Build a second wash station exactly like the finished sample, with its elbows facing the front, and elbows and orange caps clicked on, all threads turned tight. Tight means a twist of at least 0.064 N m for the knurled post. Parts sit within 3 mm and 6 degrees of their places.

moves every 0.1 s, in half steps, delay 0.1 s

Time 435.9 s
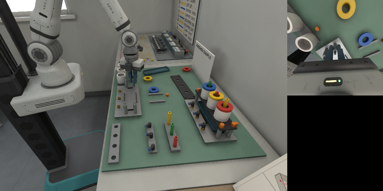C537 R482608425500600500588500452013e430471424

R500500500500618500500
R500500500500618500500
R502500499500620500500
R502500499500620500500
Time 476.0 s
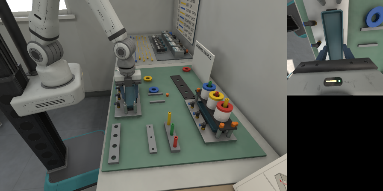C537 R480610394501600500600499509051e431472409

R498512501
R500510500
R500500500
hold
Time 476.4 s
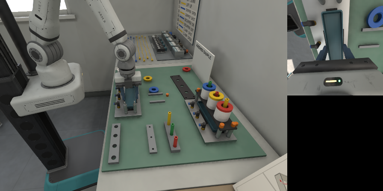C537 R480611394501600499600500510051e432473408

hold
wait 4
R500500500503500500500
R500500500506500501500
R500502500
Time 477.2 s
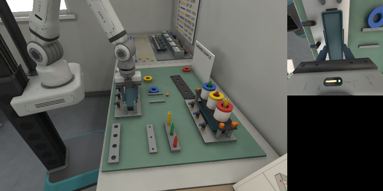C537 R480611394501600500600499510051e432473408

R500508500
R500510500
R500500500500500500500
hold
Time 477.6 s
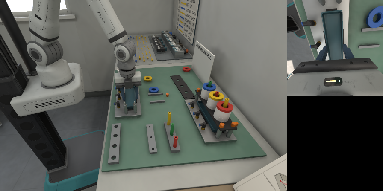C537 R480611394500600501600500509051e432473408

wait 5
R498502501
hold
R500504500
R500506500
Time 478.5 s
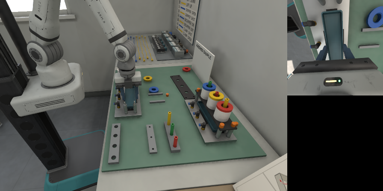C537 R480611394500600502600499509051e432473408

hold
hold
R500502500
R500504500
hold
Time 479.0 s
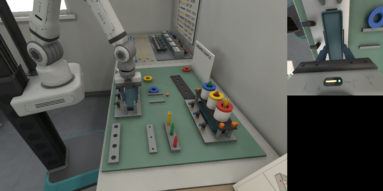C537 R480612394500600502600499509051e433474408

hold
R500504500
hold
R500506500
R500506500500500500500
hold
R502504499
R499504498
hold
R497506500
R498506501
hold
R500504503
hold
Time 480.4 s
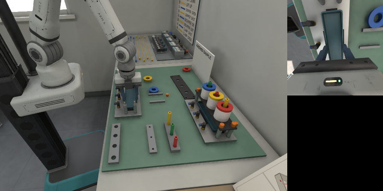C537 R480612394500600502600499509051e433474408

R501506502
R503506500
hold
R503504498
hold
R503506495
R501504494
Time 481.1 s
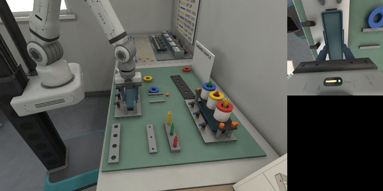C537 R480612394500600502600500509051e433474407

hold
R499506496
R498506494
R496504495
R493504495
R493506498
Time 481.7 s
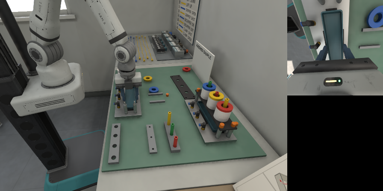C537 R480612394500600502600500509051e433474407

R496506501
R498506504
R499504506
R501504504
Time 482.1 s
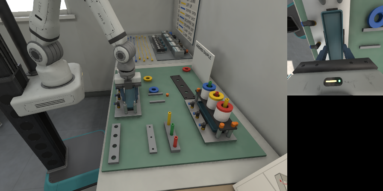C537 R479612394500600502600500509051e433474407

R502506503
R503506500500498500500
hold
R500504503
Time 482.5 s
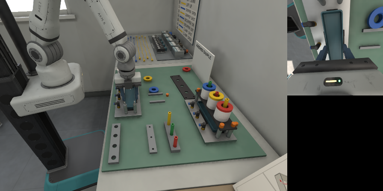C537 R479612395500600502600500510051e433474408

R501504504
hold
R501506507
R502506509
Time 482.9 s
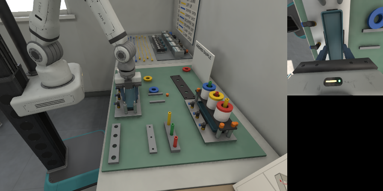C537 R479612395500600502599500510051e433474408

R503506510
R503506508500500500500
R501506502498500501500
R500506500498500501500
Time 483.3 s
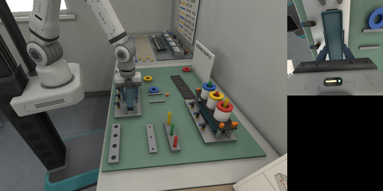C537 R480612395500600501599500510051e433474408

R500506500498500501500
R499504498
R499500498498498501500
R499498498
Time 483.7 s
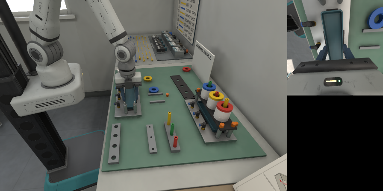C537 R480612395500600500599500510051e433474408

R499500498
R499502498
R499506498
R500506500498502501500
R503506495
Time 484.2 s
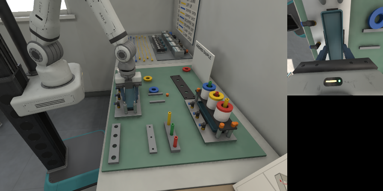C537 R480612394500600500599500511051e433474408

R507506492
R505506491
R504504489
R504504492
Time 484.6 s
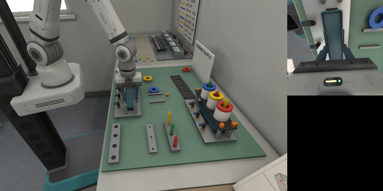C537 R480612394500600500599501510051e433474408

R502506496500500500500
R502506499
R500506500502500499500
R498504501
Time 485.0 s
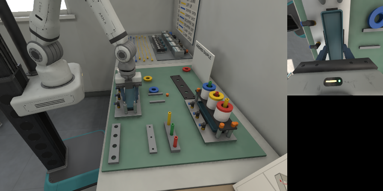C537 R480612394500600500599500510051e433474408

R500500503500500500500
R498498504
hold
R500502500
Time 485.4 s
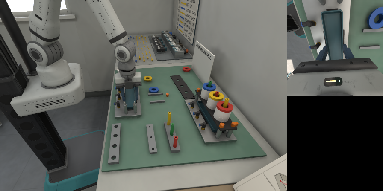C537 R480612395500600500599500510051e433474408

R500504500
R500506500
R500508500
R500506500
R499506498
R496506498
hold
R495504497
R492504496
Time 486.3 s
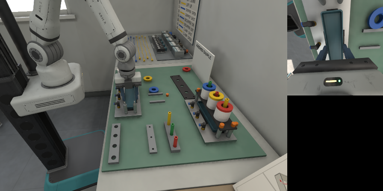C537 R479612395500600500599500510051e433474408

R488506497500500500500
hold
R487506500
R488504501501500502500
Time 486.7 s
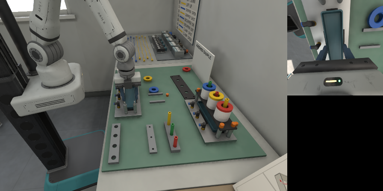C537 R479612394501600500600499509051e432473408

R491502502501504502500
R495500504500506503500
R500498503500506503500
R502500503501502502500
